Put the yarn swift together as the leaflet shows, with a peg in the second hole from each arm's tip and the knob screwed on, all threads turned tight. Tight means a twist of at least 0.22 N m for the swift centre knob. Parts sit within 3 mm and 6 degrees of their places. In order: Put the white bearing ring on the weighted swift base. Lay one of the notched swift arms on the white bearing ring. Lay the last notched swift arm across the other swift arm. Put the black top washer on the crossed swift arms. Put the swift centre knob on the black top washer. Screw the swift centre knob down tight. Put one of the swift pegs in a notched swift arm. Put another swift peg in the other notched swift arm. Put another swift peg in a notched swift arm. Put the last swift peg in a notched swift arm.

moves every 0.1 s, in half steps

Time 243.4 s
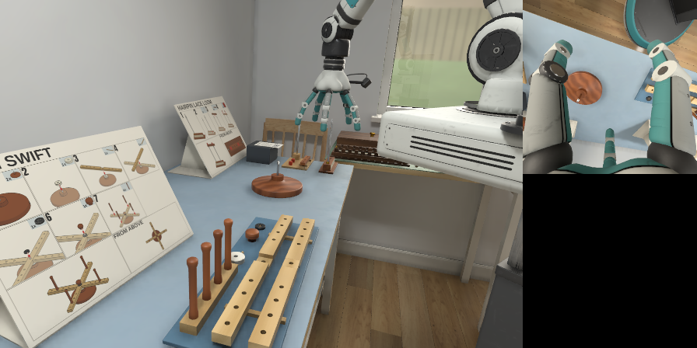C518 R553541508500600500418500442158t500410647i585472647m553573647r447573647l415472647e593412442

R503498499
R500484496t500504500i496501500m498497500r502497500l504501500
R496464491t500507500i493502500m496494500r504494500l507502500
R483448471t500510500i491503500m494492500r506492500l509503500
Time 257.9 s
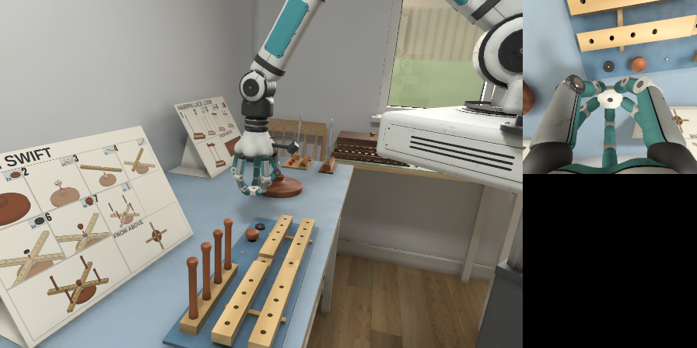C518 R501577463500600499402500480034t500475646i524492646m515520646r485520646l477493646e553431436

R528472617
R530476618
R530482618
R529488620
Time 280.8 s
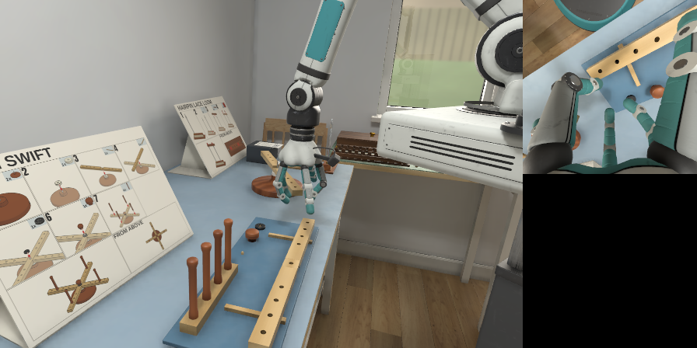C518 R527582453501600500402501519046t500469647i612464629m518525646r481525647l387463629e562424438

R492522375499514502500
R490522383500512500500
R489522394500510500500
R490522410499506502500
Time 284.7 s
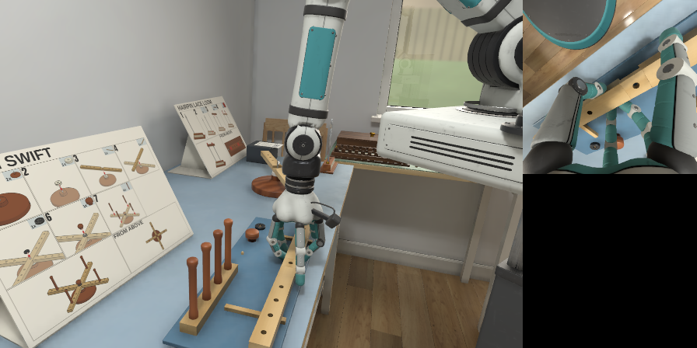C518 R523599418500600500404500529028t500478647i599468640m511519646r489519646l403469641e543437416

R502486501492500503500i494502503m491478486r509476486l507502504
R502480501489500504500i496501502r508476486l507502503
R504476502487498504500i496501502m491477486
R504468506489498504500i496501502m492477486
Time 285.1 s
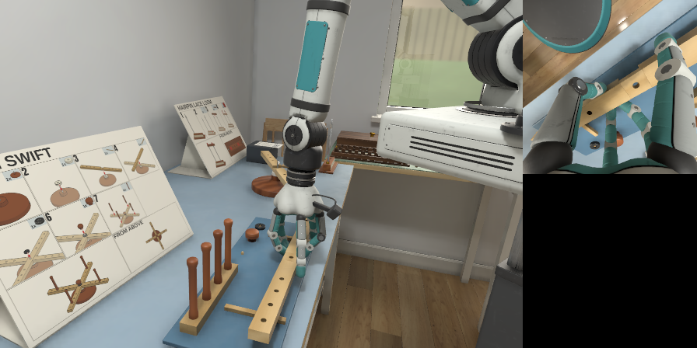C518 R523596418498600493404500529028t500478647i593470643m511519646r489519646l411471645e546434420

R508460515
R519458534497504501500i497501501r507475486
R531460563499510502500
R541462588500518500500
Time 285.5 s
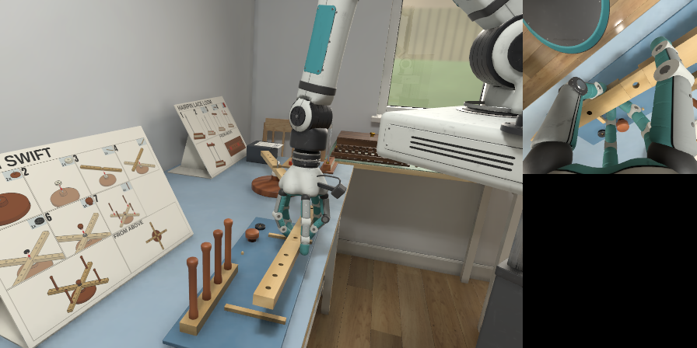C518 R526588425496599490405499532028t500478647i589471645m511519646r489519646l411471645e554427425

R549462603500524500500
R550462609500528500500m493477486r506475487
R548462614500532500500
R542464616501534498500
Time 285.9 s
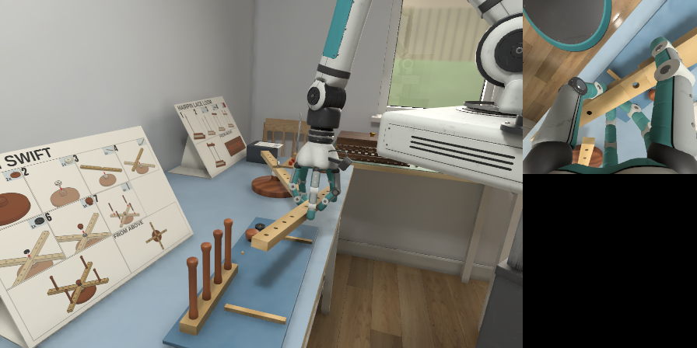C518 R535581445494599490412499547028t500478647i589471645m511519646r489519646l411471645e567421438

R532468619501536498500
R523472624501538498500m494477487r505475487
R512478627501538498500
R502484629502538501500
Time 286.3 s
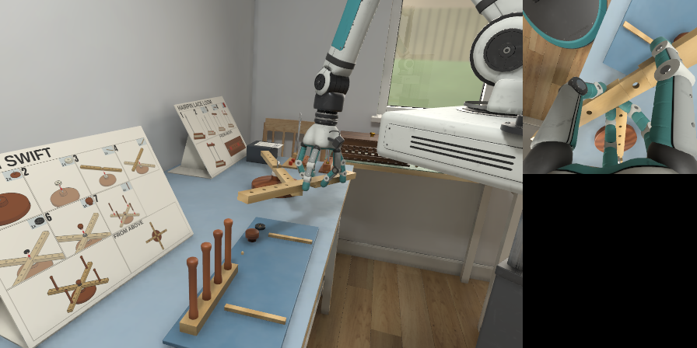C518 R541574474492599492430500571028t500477647i589471645m511519646r488519646l411471645e577420447

R491488628502538501500
R485492627501538498500t500530480m495476486r504475487
R480494624501536498500
R477496625502534501500
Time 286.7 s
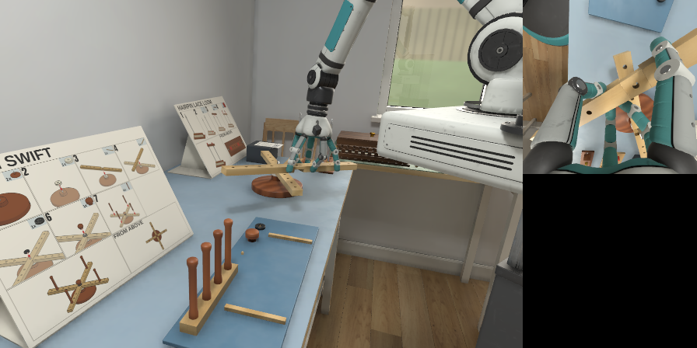C518 R539573502491599494452501588028t500477647i589471645m511519645r488518646l411471645e578426458

R478498623502532501500m496476487
R478500619502530501500
R479500608502526501500
R481502596502520501500
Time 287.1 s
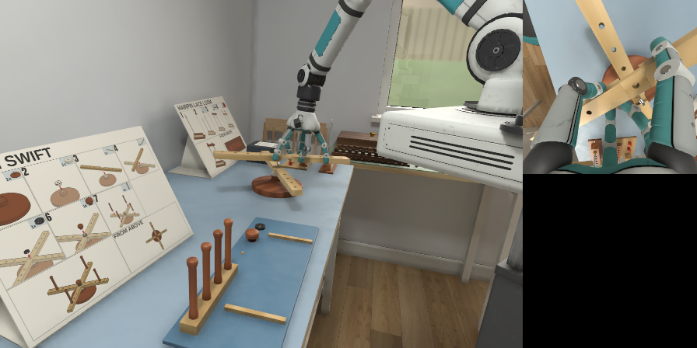C518 R534573525490599497471500596028t500477647i589471645m512519645r488518646l411471645e576437469

R484504580502512501500m497476487r503475487
R488508563501506503500
R492512543
R496512525r502475488
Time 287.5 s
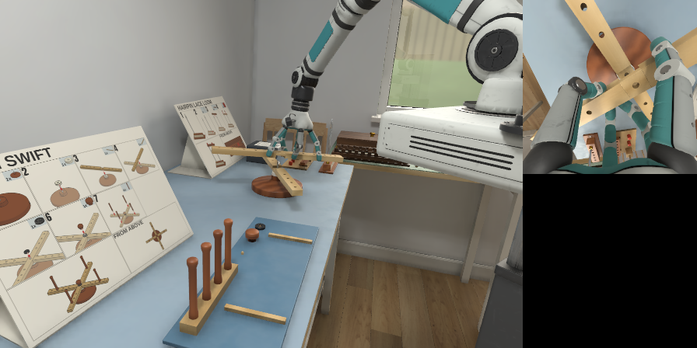C518 R531575542490599497479500598028t500477647i589471645m512519645r488518646l411471645e575446476

R499504511
hold
R503496499m498476488
hold
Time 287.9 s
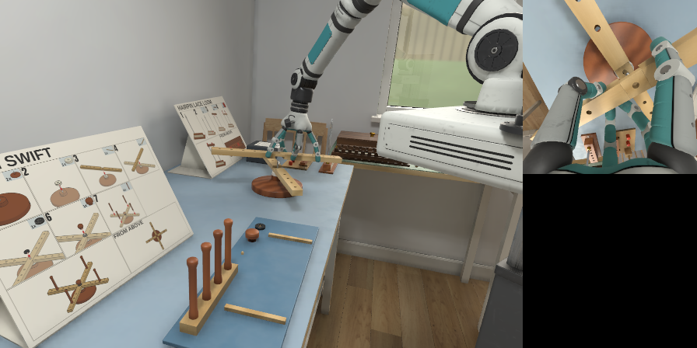C518 R531576543489599498479500598028t500477647i589471645m512518645r488518646l411471645e575447477

hold
Rm499476488r501475489
hold
hold
hold
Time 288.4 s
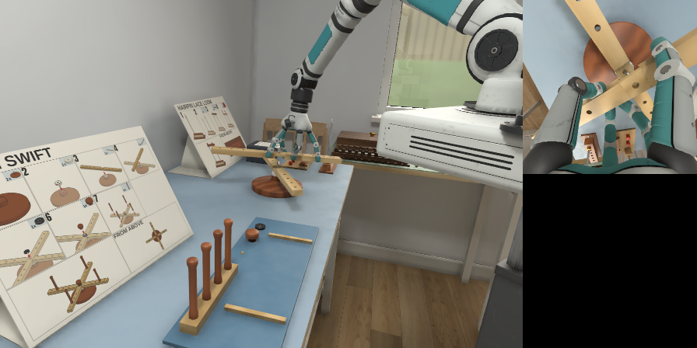C518 R531576543489599498479500598028t500477647i589471645m512518645r488518646l411471645e575447477

R499500497498502490500
R498504495498504481500
R498508495500502487500m500476488r500475488
R501512498
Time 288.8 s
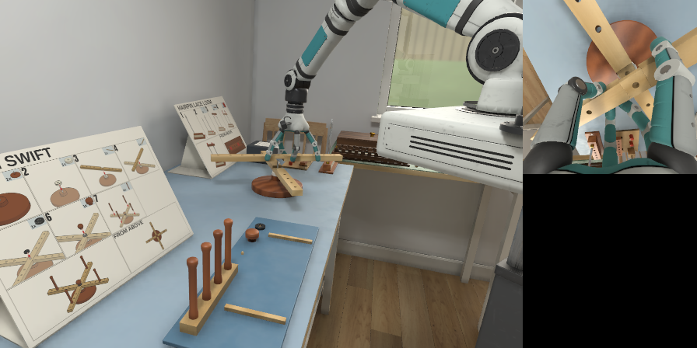C518 R530578543498600497480502598028t500477647i589471645m512518645r488518646l411471645e572450477

R504510500
R504508500500500500500
R503506499m500476488r499475488
R501506498
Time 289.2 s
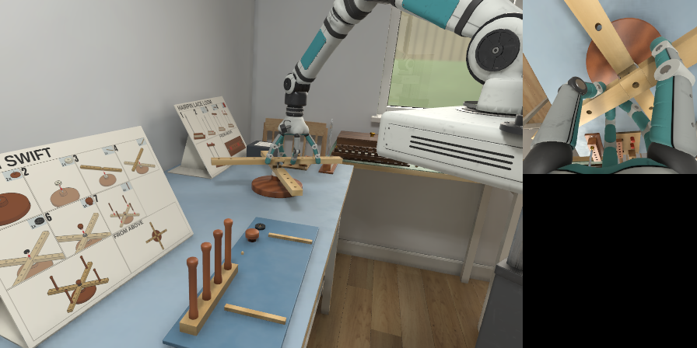C518 R531580543499600497480502598028t500477647i589471645m512518645r488518646l411471645e572451477

R501506498
R503504499
Rm501476489r498475489
R503498499
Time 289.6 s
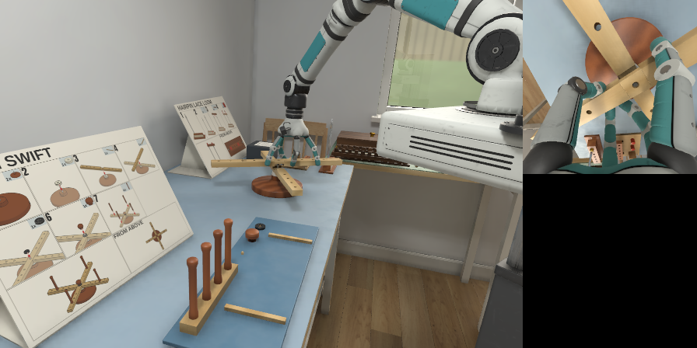C518 R531582543499600497480502598028t500477647i589471645m512518646r488518646l411471645e571452478

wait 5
R504500500t500531479m502476488r497475489
R504504500500502500500
R502506501
R502508501500500500500
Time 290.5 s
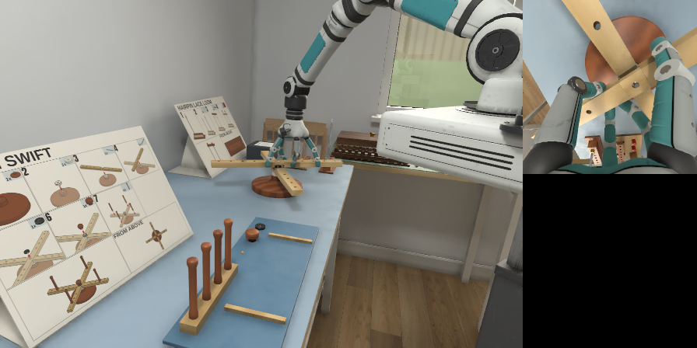C518 R531583543499600497481502598028t500476647i589471645m512518645r488517646l411471645e571453478

R503508499
R503508499m503476489r496475489
R503508499
R503508499
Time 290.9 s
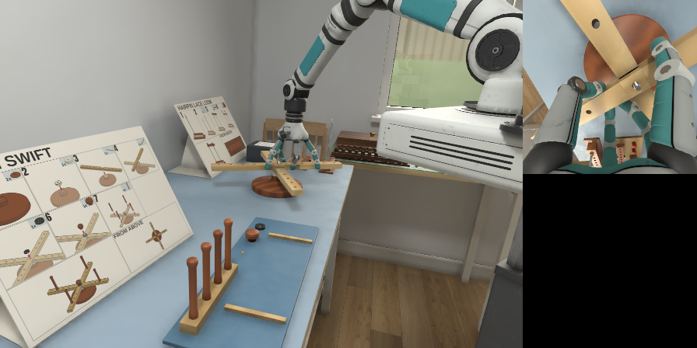C518 R531585543499600497481502598028t500476647i589471645m512518645r488517646l411471645e571455479

R503508499
R503508499
R503506499
R503504499
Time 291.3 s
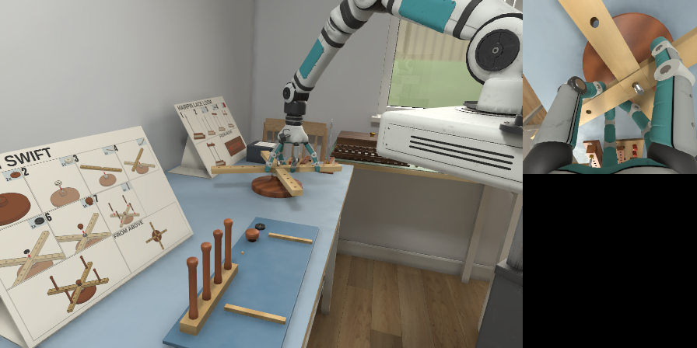C518 R531587543499600497481502598028t500476647i589471645m512518645r487517646l411471645e570456479

R503502499m504476489r495475490
hold
hold
Rt500517491m502488495r502490496
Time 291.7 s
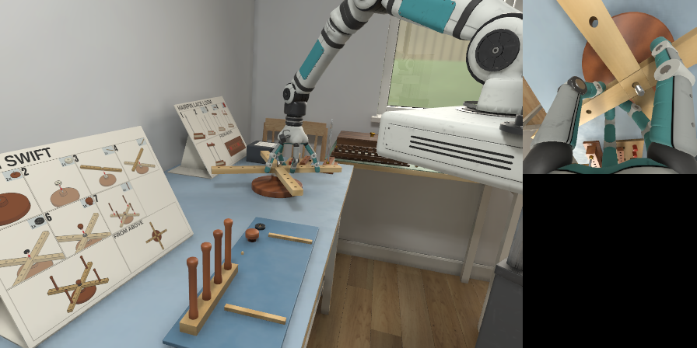C518 R531588543499600497481502598028t500476647i589471645m513518645r488517646l411471645e570457480

Rt500501500m499500500r501500500
R503496499t500499500m501500500r499500500
R501494498m501500500r498500500
R501494498t500500499m501500499
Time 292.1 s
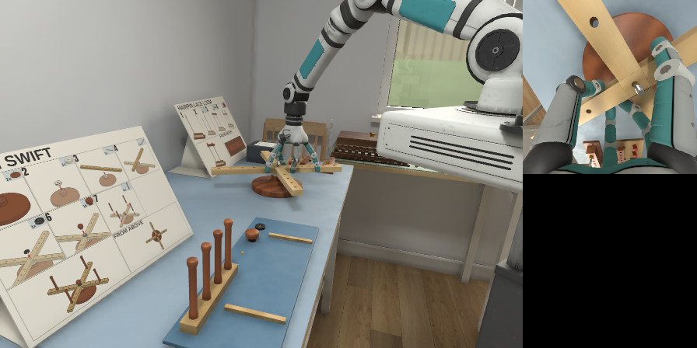C518 R531587543499600497481502598032t500473648i589471645m513519646r488519646l411471645e570456479

R503492499t500500499i502500499m501501500r498501500l498499499
R503484499t500497499i503499499m503503500r496503500l497499499
R503478499m503503500r496503499
R501472498i503499499m502502500r498502500l497499499
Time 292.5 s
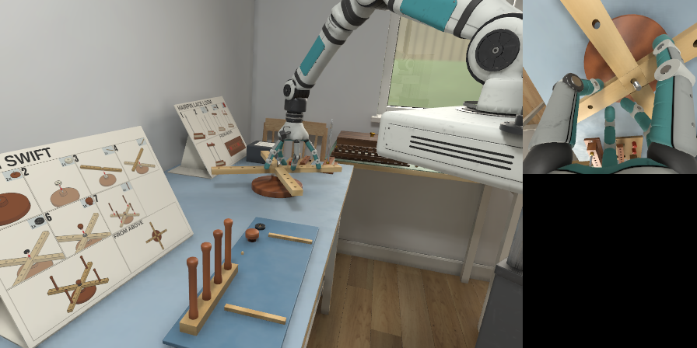C518 R531584543499600497481502598039t500471647i592470644m515522646r484522646l408470644e571454479

R501472498t500500501i511496493l489496494
R503482499t500501500i513496492m501500501l487496492
R502492501i513496491r500501500l487496491
Ri511496491l489496491
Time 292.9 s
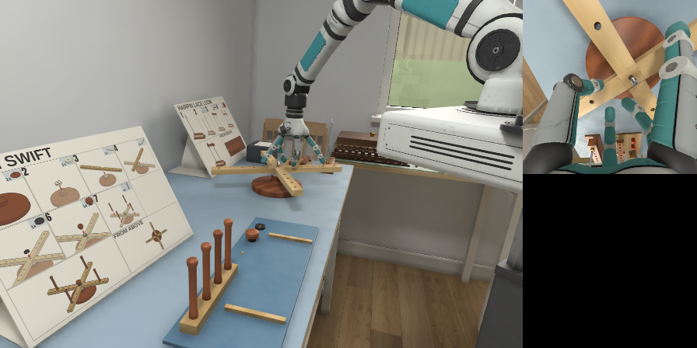C518 R531581543499600497481502598040t500472647i606466635m517522647r484523646l395466636e571452478

Ri508497493m500501500l491497493
Rr499501500
Rt500491503m505508503r494507503
Rt500471506m517523506r483523506
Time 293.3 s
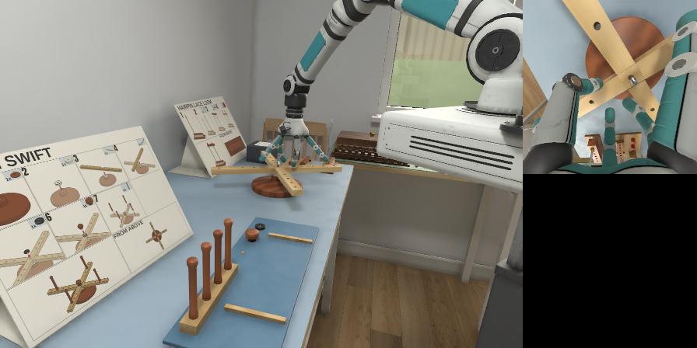C518 R531581543499600497481502598051t500466649i612463630m519527648r480527648l388463630e571452478

Rt500456504i501500499m529539503r474535504
Rt500452497m530540497r473537498
Rm521529494r479530494l500500499
Rt500481495
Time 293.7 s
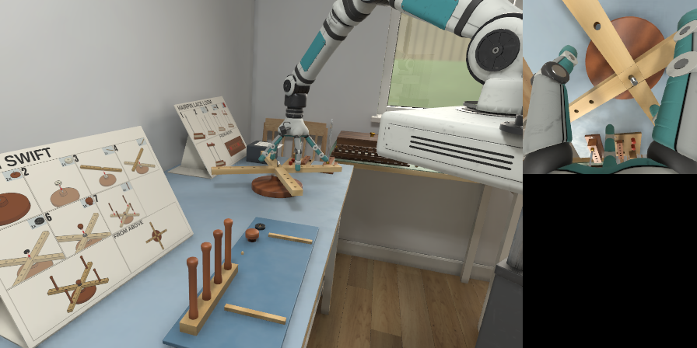C518 R531581543499600497481502598154t500415648i613463629m551569648r451568648l389464631e571452478

Rr494508497l499500499
hold
Rl498499498
R501494498t500503500m499499500r501499500l497499497
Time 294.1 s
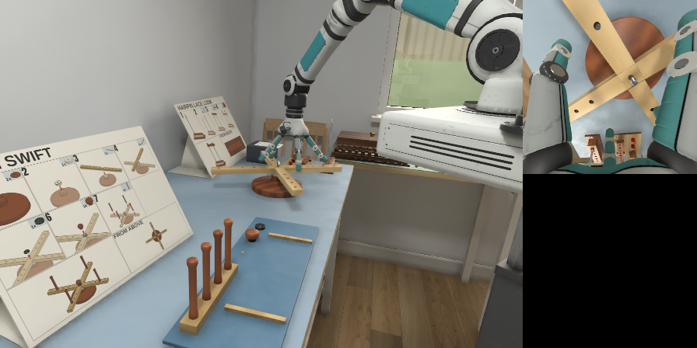C518 R531581543499600497481502598158t500409647i613463629m553573647r448572647l390464632e571452478

R488480494t500507500m497496500r503496500
R471462487t500510500m495493500r505493500
R452442480t500511500m494492500r506492500
R440426476t500509500m494492500r506492500
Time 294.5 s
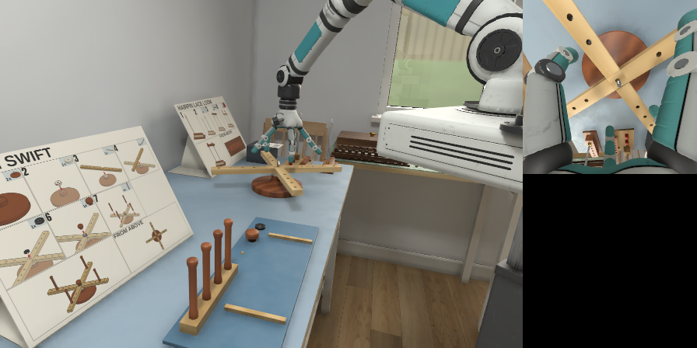C518 R523572540499600498481502598142t500422647i613463629m546564647r454564647l390464631e570449475

R430414474t500507500m494492500r506492500
R423406470t500505500m494492500r506491500
R421404469500500500500t500505500m494492500r506491500
R421404469t500506500m494492500r506491500
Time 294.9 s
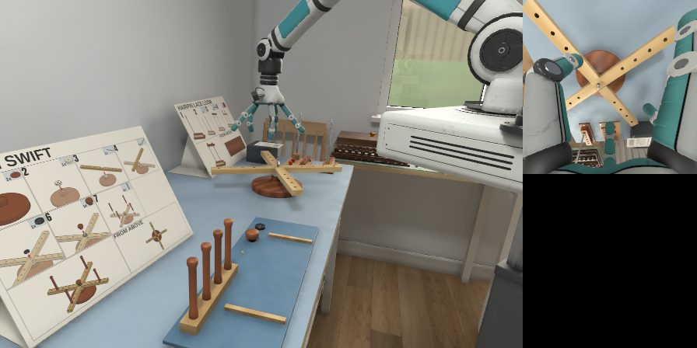C518 R506552534499600498481502598120t500429647i613463629m539554647r461553647l389464631e565443467

R422404472t500507500m494492500r507491500
R423404470500500500500t500508500m494491500r507491500
R426404465t500508500m494491500r507491500
R431406454t500508500m494491500r507491500
